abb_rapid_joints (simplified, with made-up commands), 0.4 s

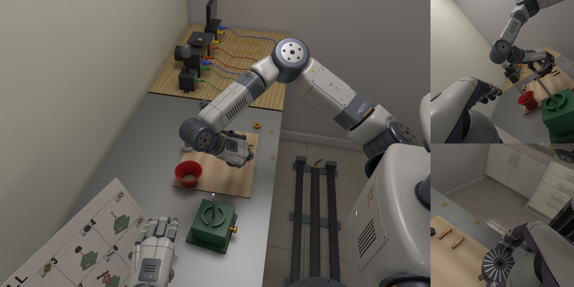R joints 115 25 -122 90 126 -111 -133, 469 -218 118, 8 -33 -94, -97 -24 0, 43, tips 15 17 124, 24 75 125, 6 75 125, -10 41 57, -21 40 52. L joints 58 52 -38 98 123 -64 -47, 539 149 204, 10 -56 -82, -15 81 -57, 96, tips 15 12 123, 21 -106 124, 4 -106 125, -13 -107 122, -28 -104 102. Torso joints 627. Base. Camera 375 408 835, 17 -67 -72, -97 -24 0
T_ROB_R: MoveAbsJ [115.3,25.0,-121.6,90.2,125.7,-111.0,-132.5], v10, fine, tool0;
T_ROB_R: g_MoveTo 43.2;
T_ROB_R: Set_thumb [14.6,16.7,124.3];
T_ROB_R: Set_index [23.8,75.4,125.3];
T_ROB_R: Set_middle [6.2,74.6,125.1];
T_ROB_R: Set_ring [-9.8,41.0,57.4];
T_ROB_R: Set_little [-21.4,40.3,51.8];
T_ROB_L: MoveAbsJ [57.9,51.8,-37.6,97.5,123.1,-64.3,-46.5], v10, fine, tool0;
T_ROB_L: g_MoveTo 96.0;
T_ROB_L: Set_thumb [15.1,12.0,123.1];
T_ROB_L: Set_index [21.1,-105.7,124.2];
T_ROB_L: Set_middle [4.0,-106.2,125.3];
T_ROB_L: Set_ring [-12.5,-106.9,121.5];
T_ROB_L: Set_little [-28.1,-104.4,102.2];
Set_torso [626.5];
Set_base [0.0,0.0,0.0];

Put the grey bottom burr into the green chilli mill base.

T_ROB_R: MoveAbsJ [115.9,20.4,-119.4,79.9,138.8,-112.5,-117.5], v150, fine, tool0;
T_ROB_R: g_MoveTo 28.3;
T_ROB_R: Set_thumb [17.1,39.2,119.4];
T_ROB_R: Set_index [22.5,63.8,123.3];
T_ROB_R: Set_middle [6.3,62.7,121.5];
T_ROB_R: Set_ring [-10.6,41.7,56.8];
T_ROB_R: Set_little [-21.6,41.7,50.4];
T_ROB_L: MoveAbsJ [57.8,51.9,-37.6,97.7,123.2,-64.2,-46.6], v10, fine, tool0;
